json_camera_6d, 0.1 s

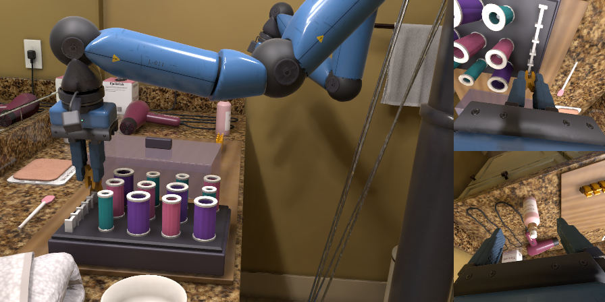R 71 -236 1479, -44 84 32, -16 28 -95, 94. L -235 36 779, -4 89 45, -100 -7 5, 18. Base. Camera 399, 6 -95 -29
{"right": {"position": [0.071, -0.236, 1.479], "rotation": [0.885, 0.465, -0.007, -0.156, 0.283, -0.946], "gripper": 0.094}, "left": {"position": [-0.235, 0.036, 0.779], "rotation": [-0.076, 0.447, -0.891, -0.996, -0.073, 0.048], "gripper": 0.018}, "base": [0.000, 0.000, 0.000]}

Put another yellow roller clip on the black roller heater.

{"right": {"position": [0.071, -0.236, 1.479], "rotation": [0.886, 0.464, -0.007, -0.156, 0.283, -0.946], "gripper": 0.094}, "left": {"position": [-0.234, 0.047, 0.782], "rotation": [-0.067, 0.447, -0.892, -0.997, -0.070, 0.040], "gripper": 0.010}, "base": [0.000, 0.000, 0.000]}
